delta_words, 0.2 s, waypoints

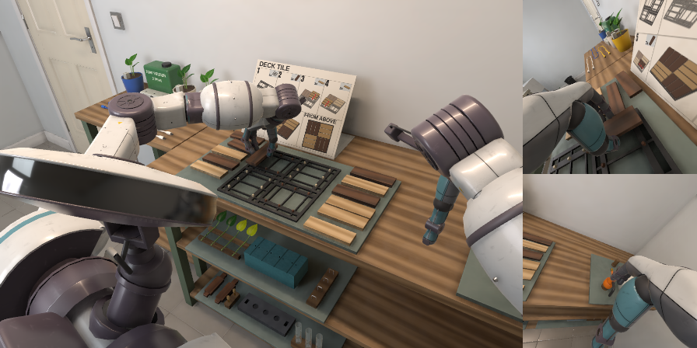R 326 476 503, 0 100 0, 86 0 51, 119, tips 21 -14 152, 30 130 154, 6 130 155. L -38 696 1137, -1 100 1, 82 2 -57, 40, tips 22 -28 153, 30 -88 155, 6 -89 154. Base. Camera 753, -3 57 82, 100 6 0

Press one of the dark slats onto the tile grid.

R right 0t500500500i500500500m500500500 L down 1 away 1 close 15t501488498i500509498m500504499 B500500500
